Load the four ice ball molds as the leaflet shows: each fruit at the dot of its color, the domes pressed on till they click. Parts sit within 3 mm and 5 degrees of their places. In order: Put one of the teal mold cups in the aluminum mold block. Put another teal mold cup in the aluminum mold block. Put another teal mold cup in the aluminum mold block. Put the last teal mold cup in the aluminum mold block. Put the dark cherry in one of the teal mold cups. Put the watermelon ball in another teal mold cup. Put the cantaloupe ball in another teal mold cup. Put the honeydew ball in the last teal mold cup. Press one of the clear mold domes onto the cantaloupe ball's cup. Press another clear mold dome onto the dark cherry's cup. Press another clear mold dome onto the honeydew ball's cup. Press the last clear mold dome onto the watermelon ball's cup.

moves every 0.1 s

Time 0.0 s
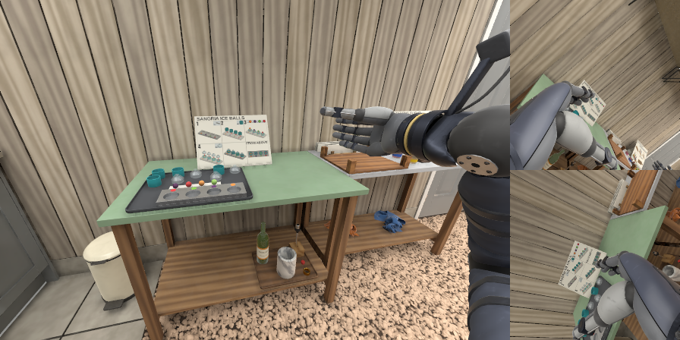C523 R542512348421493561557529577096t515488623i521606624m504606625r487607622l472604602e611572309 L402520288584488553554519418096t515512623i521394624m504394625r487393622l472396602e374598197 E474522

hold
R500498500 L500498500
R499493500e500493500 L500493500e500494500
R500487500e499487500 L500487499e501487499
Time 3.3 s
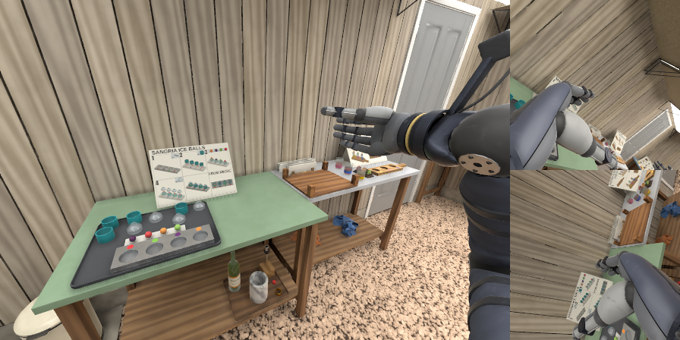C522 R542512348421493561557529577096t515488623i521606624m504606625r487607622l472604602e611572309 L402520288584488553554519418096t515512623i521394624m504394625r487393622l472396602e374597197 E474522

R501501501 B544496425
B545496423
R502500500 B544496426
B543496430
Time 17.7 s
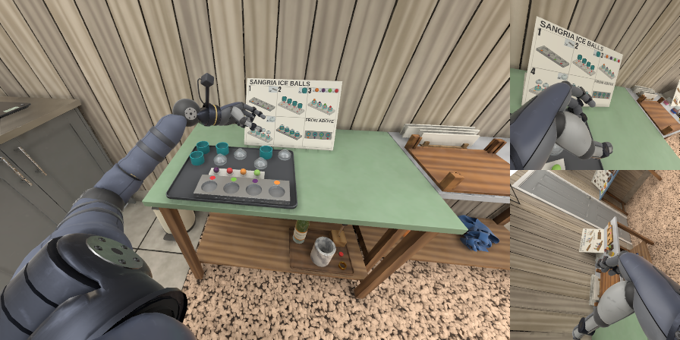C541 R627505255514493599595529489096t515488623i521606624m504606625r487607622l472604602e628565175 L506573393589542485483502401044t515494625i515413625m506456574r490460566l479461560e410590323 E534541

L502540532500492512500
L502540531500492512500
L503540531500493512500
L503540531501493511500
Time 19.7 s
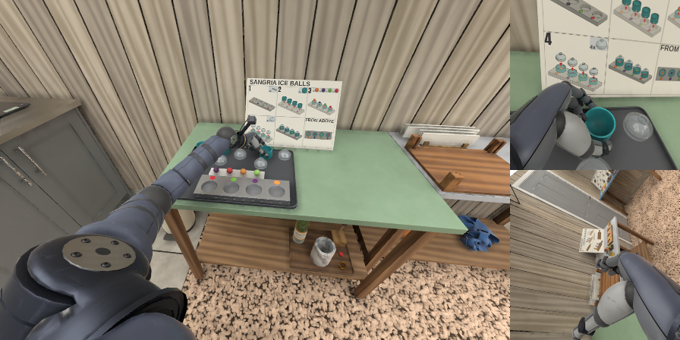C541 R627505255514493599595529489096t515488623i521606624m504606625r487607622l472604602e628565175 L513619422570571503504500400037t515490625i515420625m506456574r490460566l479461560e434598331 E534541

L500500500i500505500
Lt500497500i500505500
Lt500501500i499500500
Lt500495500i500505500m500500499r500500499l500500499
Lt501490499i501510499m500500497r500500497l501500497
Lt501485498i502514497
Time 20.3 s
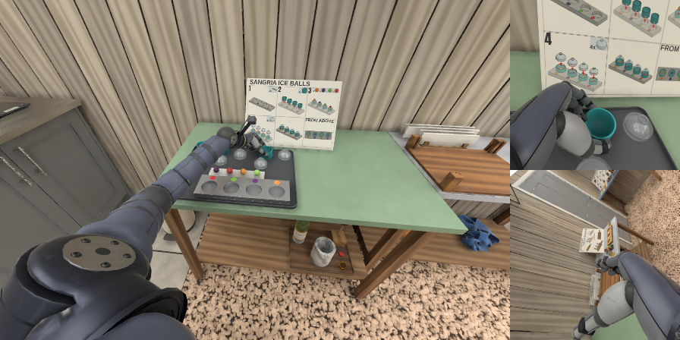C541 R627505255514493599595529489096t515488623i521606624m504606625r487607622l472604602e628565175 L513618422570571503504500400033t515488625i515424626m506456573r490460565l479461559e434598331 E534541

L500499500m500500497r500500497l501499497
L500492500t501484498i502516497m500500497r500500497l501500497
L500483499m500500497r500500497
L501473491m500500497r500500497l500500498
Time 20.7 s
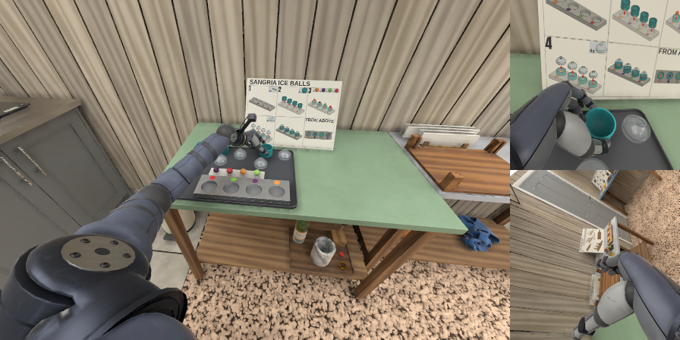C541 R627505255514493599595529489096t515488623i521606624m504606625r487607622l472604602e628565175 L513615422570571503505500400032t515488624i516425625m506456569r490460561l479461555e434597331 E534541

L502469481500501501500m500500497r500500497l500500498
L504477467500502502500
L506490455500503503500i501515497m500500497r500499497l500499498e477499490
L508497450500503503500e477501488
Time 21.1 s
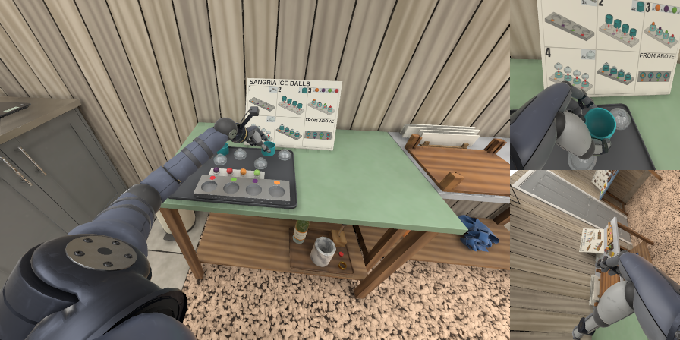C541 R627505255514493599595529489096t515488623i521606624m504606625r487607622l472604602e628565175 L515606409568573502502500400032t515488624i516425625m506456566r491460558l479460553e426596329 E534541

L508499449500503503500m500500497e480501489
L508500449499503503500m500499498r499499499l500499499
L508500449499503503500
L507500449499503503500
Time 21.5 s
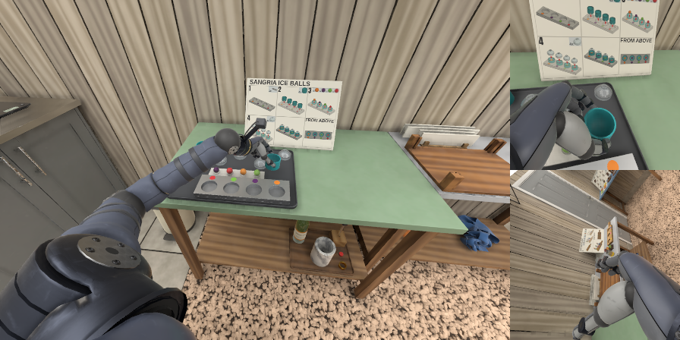C541 R627505255514493599595529489096t515488623i521606624m504606625r487607622l472604602e628565175 L517605389565576500499500400032t515488624i515425625m506456563r490459557l478459551e419597325 E534541

L507500450499503503500r500498499
L507502454500502503500
L507505461500502502500
L505509475499502501500
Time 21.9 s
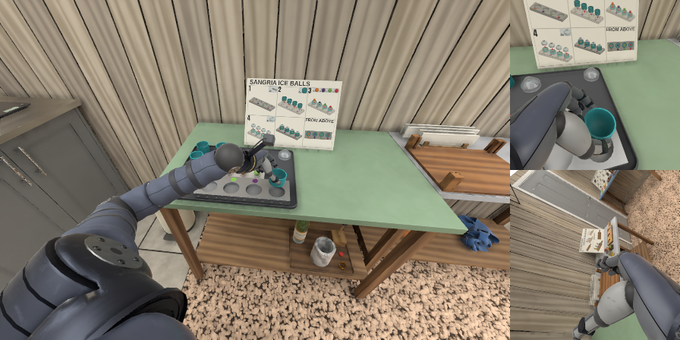C541 R627505255514493599595529489096t515488623i521606624m504606625r487607622l472604602e628565175 L520606366562579498496501400033t515488624i515425625m506455563r490457556l478459551e417599322 E534541

L502513489
L500509497
L500504499
hold
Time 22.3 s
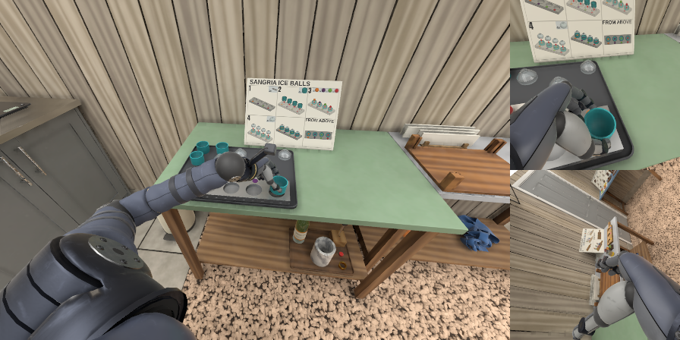C541 R627505255514493599595529489096t515488623i521606624m504606625r487607622l472604602e628565175 L521610363562579497495500400033t515488624i515425625m506455563r490457556l478459551e416600320 E534541

hold
L498503501
L497506501
L498506501
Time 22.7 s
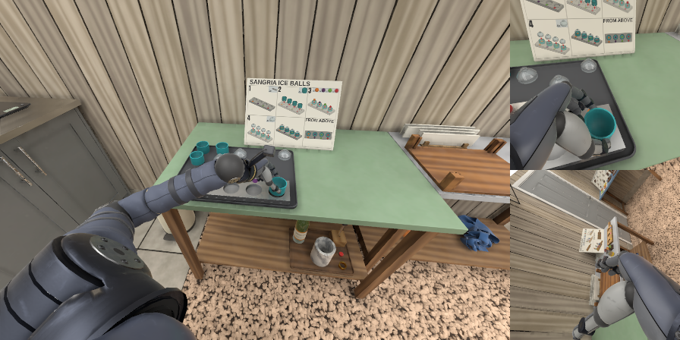C541 R627505255514493599595529489096t515488623i521606624m504606625r487607622l472604602e628565175 L520612364561579497495500400033t515488624i515425625m506455563r490457556l478459551e415600319 E534541

L499505500
L501504500
L502503500
L500505500500500497500
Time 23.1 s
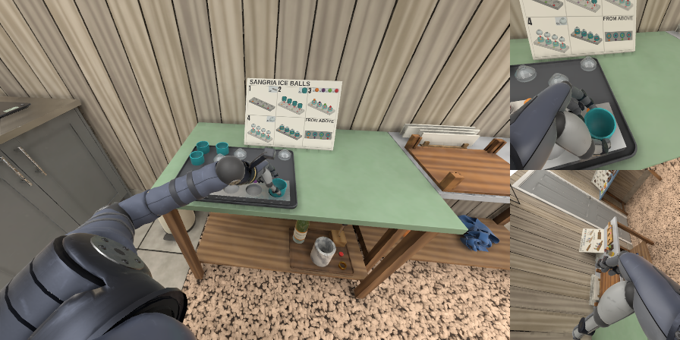C541 R627505255514493599595529489096t515488623i521606624m504606625r487607622l472604602e628565175 L520613364561579497495500400033t515488624i515425625m506455563r490457556l478459551e415601319 E534541

L498507500500500494500
L496507500500500492500
L496507500500500492500t501488499i501512498
L498506500500500495500t500496500i500504500e492499493
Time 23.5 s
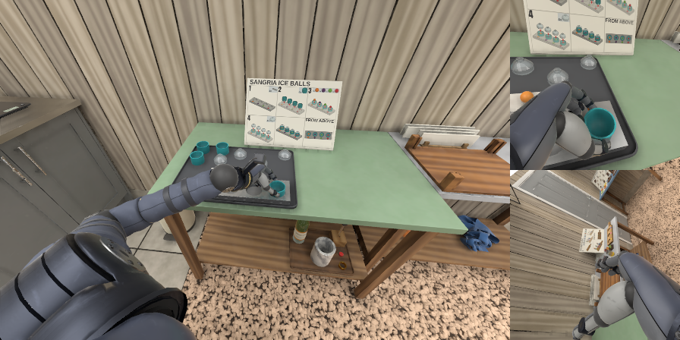C541 R627505255514493599595529489096t515488623i521606624m504606625r487607622l472604602e628565175 L520616364570571496495500400033t515488624i515425625m506455563r490457556l478459551e411602314 E534541

Lt500501500i500499500
Lt500502500i500498500
Lt500503500i500497500
Lt500504500i500496500
Lt500503500i500497500
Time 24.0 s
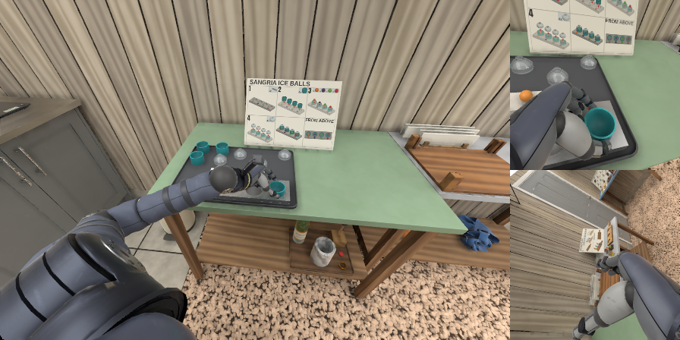C541 R627505255514493599595529489096t515488623i521606624m504606625r487607622l472604602e628565175 L519617364570571497495500400038t515491624i515421625m506455563r490457556l478459551e410601314 E534541

Lt500499500i500496500m500501505r500502504l500500503
Lm500502507r500501504l500501503
L499499500t500501500i500495500m500502508r500502507l501502506
L495493500i500496500m500500506
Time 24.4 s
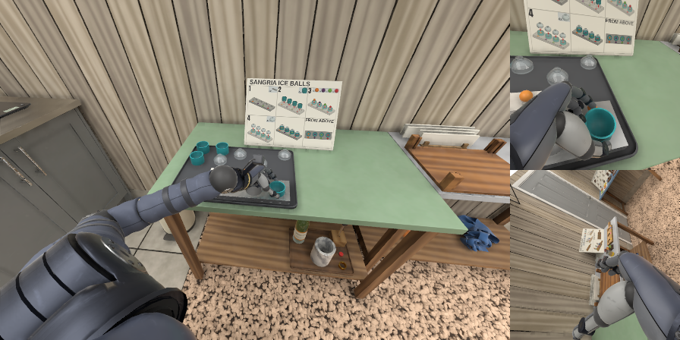C541 R627505255514493599595529489096t515488623i521606624m504606625r487607622l472604602e628565175 L519617364570571497495500400039t515491624i515416625m506457570r490459560l478460555e410601314 E534541

L490487501m500499504r500500503l500500503
L478482506500498500500r500500502l500500502
L466481512500495500500r500500502l500500502
L458488518499493501500m500500501
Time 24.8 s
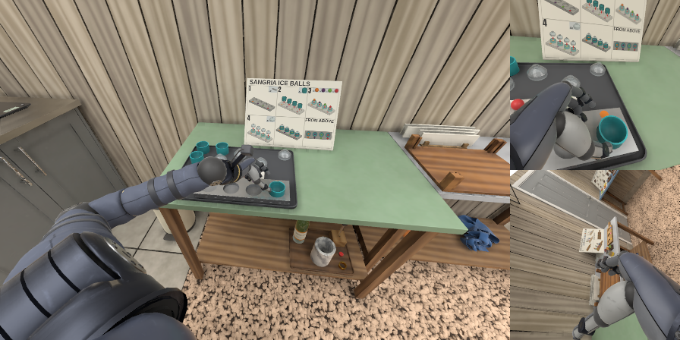C541 R627505255514493599595529489096t515488623i521606624m504606625r487607622l472604602e628565175 L510610367570571499499500400043t515493624i515414625m506456574r490459564l479461559e402592313 E534541

L455495521499492501500r500500502
L454499523500491501500
L454500523500490501500
L454500523500490501500
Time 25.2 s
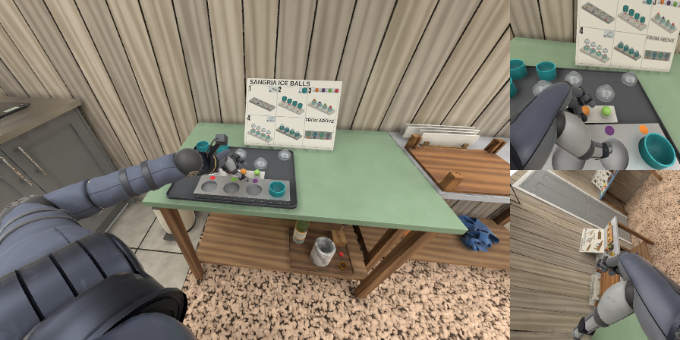C541 R627505255514493599595529489096t515488623i521606624m504606625r487607622l472604602e628565175 L490608377569572508512499401043t515494624i515414625m506457574r490459566l479461559e391581306 E534541

L453501524500491501500
L453501524500491501500
L453500523500490501500e495507484
L453500523500490501500e496504487
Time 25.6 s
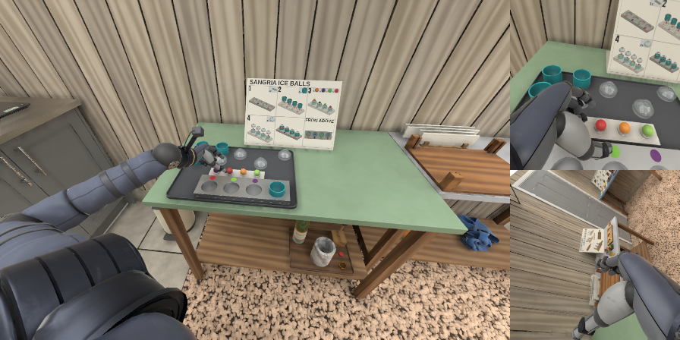C541 R627505255514493599595529489096t515488623i521606624m504606625r487607622l472604602e628565175 L470608388566573517526499403043t515494624i515414625m506457574r490459566l479461559e388584298 E534541

L454500523500490501500e497503490
L454500523500491501500
L454501523500491501500
L456500522500491501500
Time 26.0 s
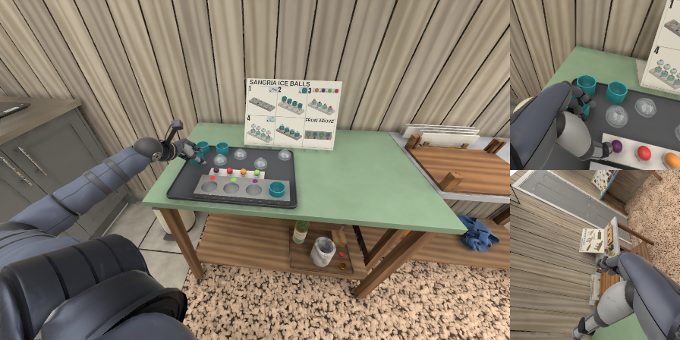C541 R627505255514493599595529489096t515488623i521606624m504606625r487607622l472604602e628565175 L449609398563573526539500408043t515494624i515414625m506457574r490459566l479461559e387585294 E534541

L460500520500491501500e499497501
L469500516500493501500
L479500511500496501500
L490499505500498500500
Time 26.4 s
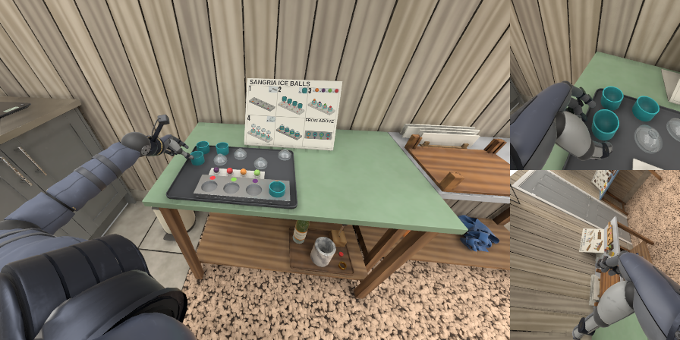C541 R627505255514493599595529489096t515488623i521606624m504606625r487607622l472604602e628565175 L436609405559574532547500412043t515494624i515414625m506457574r490459566l479461559e386584295 E534541

hold
hold
hold
L502505503
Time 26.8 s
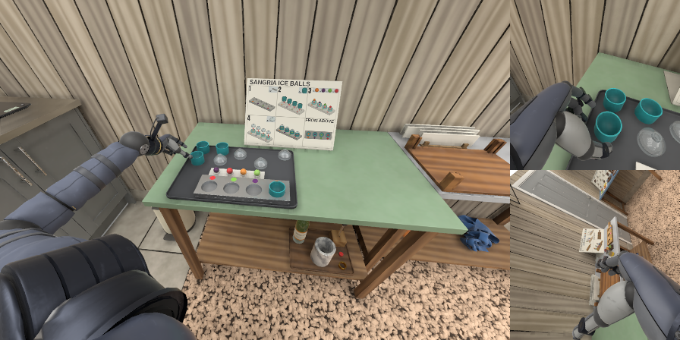C541 R627505255514493599595529489096t515488623i521606624m504606625r487607622l472604602e628565175 L434609406559574532548500412043t515494624i515414625m506457574r490459566l479461559e386584295 E534541

L504509506
L506513509500499501500
L508514509
L507514507
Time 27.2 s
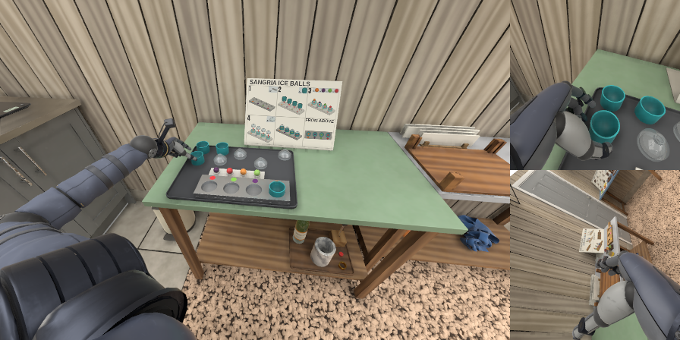C541 R627505255514493599595529489096t515488623i521606624m504606625r487607622l472604602e628565175 L437614410558574533549500413043t515494624i515414625m506457574r490459566l479461559e387583298 E534541

L506512505t500496500i500504500
L506510504i500505500
L505509503t500496500i500505500e501497505
L503505502t500496500i500505500
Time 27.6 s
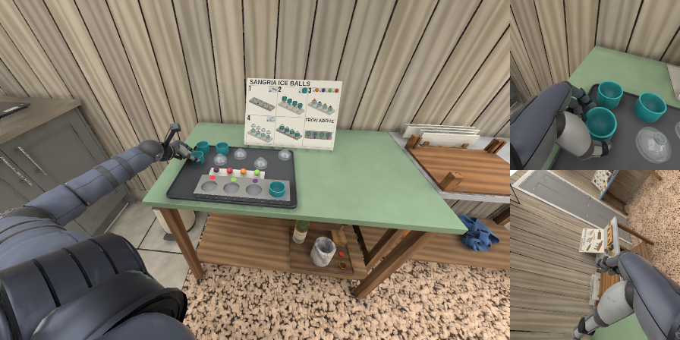C541 R627505255514493599595529489096t515488623i521606624m504606625r487607622l472604602e628565175 L440619411558574533549500413037t515490624i515419625m506457574r490459566l479461559e388583301 E534541

Lt500496500i500505500
Li500505500
Lt501500500i500501500
Lt501495500i501506500m500500499r500500499l500500499
Lt501488499i501511499m500500497r500500497l500500497
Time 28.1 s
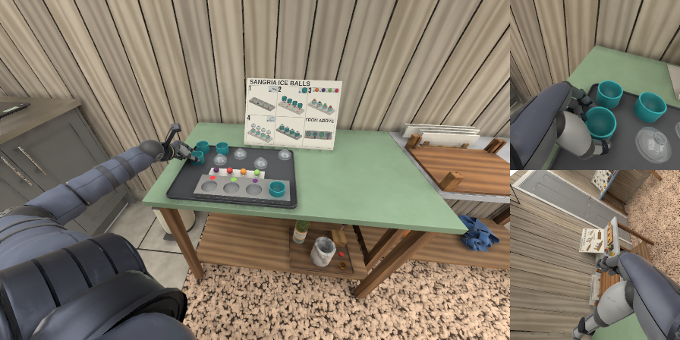C541 R627505255514493599595529489096t515488623i521606624m504606625r487607622l472604602e628565174 L440619412558574533549500413034t515488624i515422626m506457574r490459566l479461559e389582301 E534541

Lt500485498i501514498l501500497
Lm500500497r500500497
L500498500t501484498i502516497m500500497r500500497l501499498
L501492500i502516497m500500497l500500498
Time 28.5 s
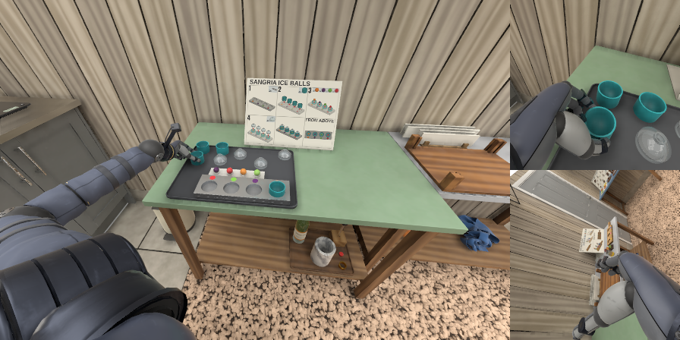C541 R627505255514493599595529489096t515488623i521606624m504606625r487607622l472604602e628565175 L440618412558574533549500413032t515486624i515423625m506456570r490459562l479460556e388582301 E534541

L503484498m500500497r500500497l500500498
L510476492500502501500m500500497r500500497l500500498
L520473486500504501500
L531481478499506501500m500500497r500499497l500499498e498497498
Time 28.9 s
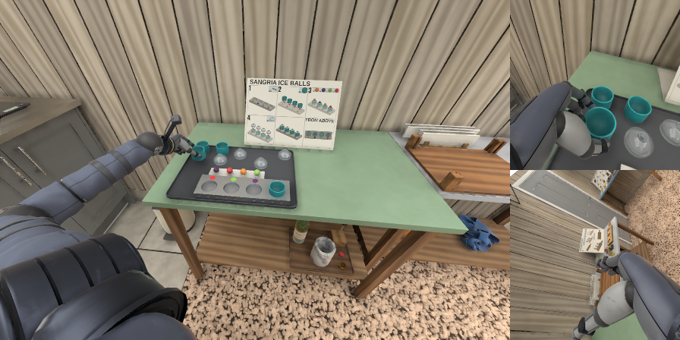C541 R627505255514493599595529489096t515488623i521606624m504606625r487607622l472604602e628565175 L444609408558575531547501411031t515486624i515424625m506456566r490459559l479460553e388581301 E534541

L539493472499507502500e499498499
L542499470499508502500e500498501
L542500470499508502500m500499498r499499499l500499499e500496503
L542500470499508502500
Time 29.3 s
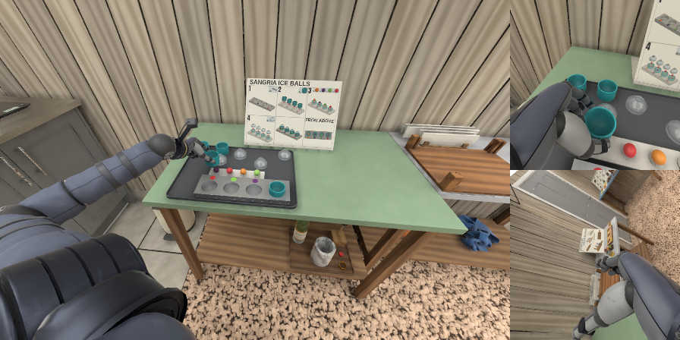C541 R627505255514493599595529489096t515488623i521606624m504606625r487607622l472604602e628565175 L462608395559577524537501407032t515486624i515424625m506456564r490458557l478459552e388580301 E534541

L542499470499508502500
L542499470499508502500r500499499
L541500471499508502500e504479518
L533500476499507502500e504475518
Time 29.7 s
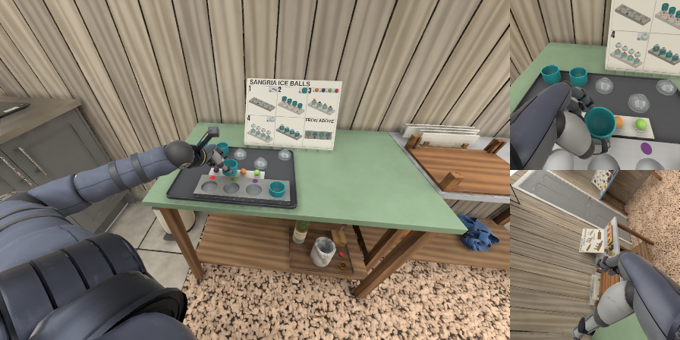C541 R627505255514493599595529489096t515488623i521606624m504606625r487607622l472604602e628565175 L478608383559579517527501404032t515486624i515424625m506455563r490458556l478458551e389575307 E534541

L525500482499505501500e504475516
L521500485500504501500e506479515
L520500485500504501500e508510508
L526499481499505501500e514537506
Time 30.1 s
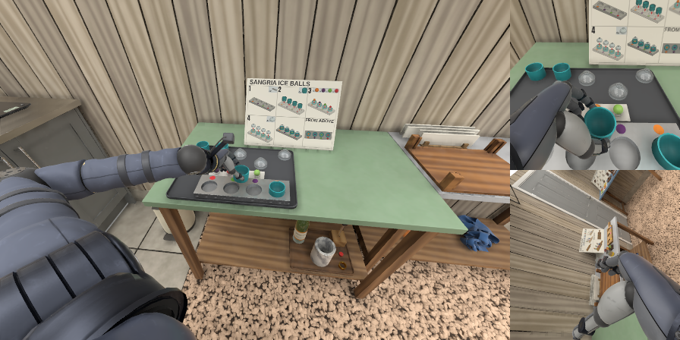C541 R627505255514493599595529489096t515488623i521606624m504606625r487607622l472604602e628565175 L490608374558581512519501402032t515486624i515424625m506455563r490457556l478458551e392570313 E534541

L533501477499506501500e521541510
L526505482500505501500
L515509490500503501500
L506507496
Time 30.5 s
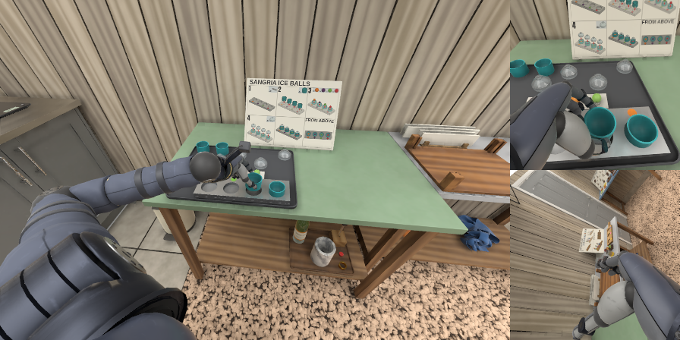C541 R627505255514493599595529489096t515488623i521606624m504606625r487607622l472604602e628565174 L500610366557582508513501401032t515486624i515424625m506455563r490457556l478458551e399583315 E534541

hold
hold
hold
L498502499
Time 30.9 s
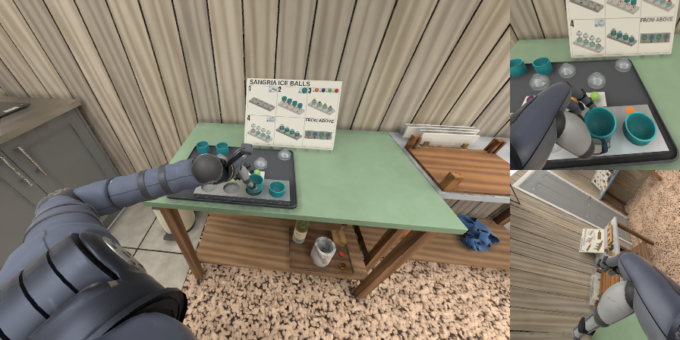C541 R627505255514493599595529489096t515488623i521606624m504606625r487607622l472604602e628565175 L501611366557582508512500401032t515486624i515424625m506455563r490457556l478458551e399584315 E534541

L497504499
L498505499
L499505500
L501504500
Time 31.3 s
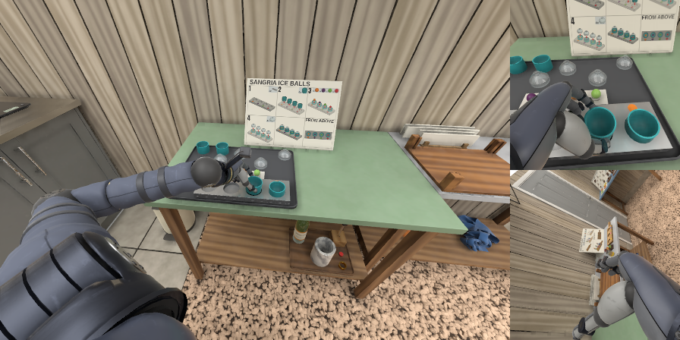C541 R627505255514493599595529489096t515488623i521606624m504606625r487607622l472604602e628565175 L500613366557582507512500401032t515486624i515424625m506455563r490457556l478458551e398584314 E534541

L502503500
L500505500500500497500
L498507500500500494500
L496507500501500492500
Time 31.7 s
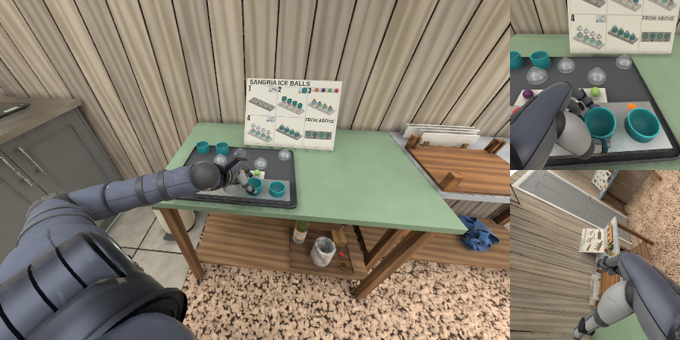C541 R627505255514493599595529489096t515488623i521606624m504606625r487607622l472604602e628565175 L500615366562578508512500401032t515487624i515424625m506455563r490457556l478458551e397585313 E534541

L496507499501500492500t502488499i501511499
L498506499501500495500t500496500i500504500
Lt500501500i500499500
L500501500t499502500i500498500
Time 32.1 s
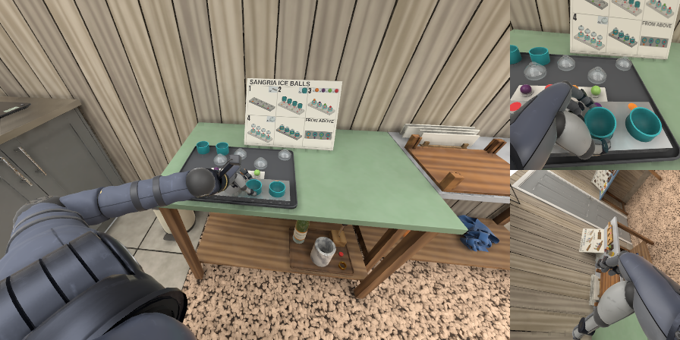C541 R627505255514493599595529489096t515488623i521606624m504606625r487607622l472604602e628565175 L499617366566574509512500401034t515488624i515422626m506455563r490457556l478458551e394584309 E534541

Lt499503500i500497500
Lt500504500i500496500
Li500496500m500500501r500500501
Lt500501500i500497500m500501505r500502503l500500503
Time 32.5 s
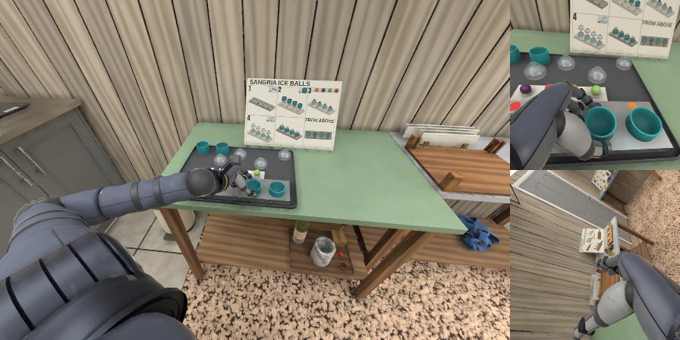C541 R627505255514493599595529489096t515488623i521606624m504606625r487607622l472604602e628565175 L499617366566574508512500401040t515492624i515418626m506455563r490457557l478458551e394584309 E534541

Lt500499500m500500506r500502506l500501504
L500499500t500502500i500496500m500500506r500501504l501503504
L496493500m500500506l501502504e496487502
L491487501m500501505r500500502l500500503e491475502
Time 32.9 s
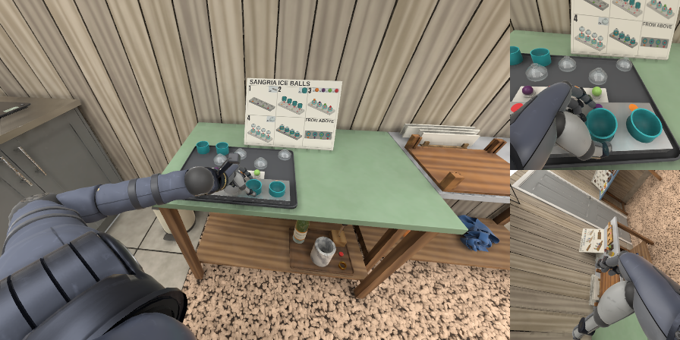C541 R627505255514493599595529489096t515488623i521606624m504606625r487607622l472604602e628565174 L498615366566574509512500401043t515493624i515414626m506456572r490459561l479461557e393582309 E534541

L483482506500499500500l500500503e488472497
L476481513500497499500r500500502e489487488
L470487523500496499500m500500501r500500502e491503483
L466495531500495499500r500500502l501500501e494509484
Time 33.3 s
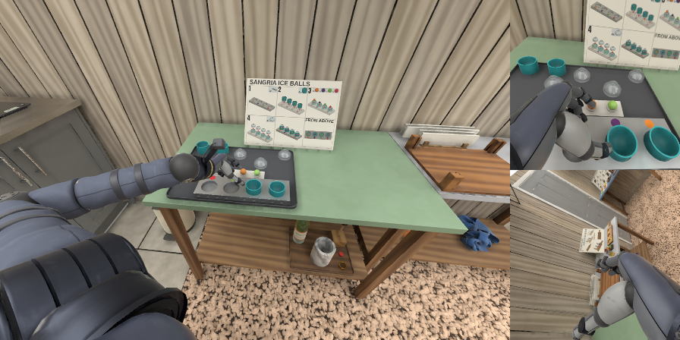C541 R627505255514493599595529489096t515488623i521606624m504606625r487607622l472604602e628565175 L487609374567574511517500401044t515494624i515414626m506457574r490459564l478461559e389576305 E534541

L465499535500494500500r500500502e496506489
L465500535500494500500e497502493
L465500535500494499500e498500496
L465500535501493499500e499499499
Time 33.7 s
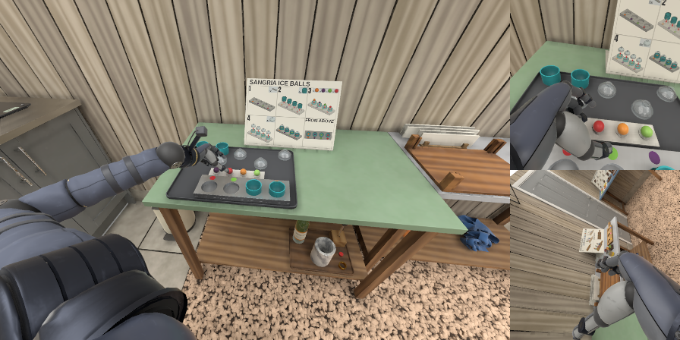C541 R627505255514493599595529489096t515488623i521606624m504606625r487607622l472604602e628565175 L472609389566573517526500403044t515494624i515414626m506457574r490459566l479461560e387578302 E534541

L466500535501493500500e499495502
L466500534500494500500
L466500534500494499500
L465500535501493499500
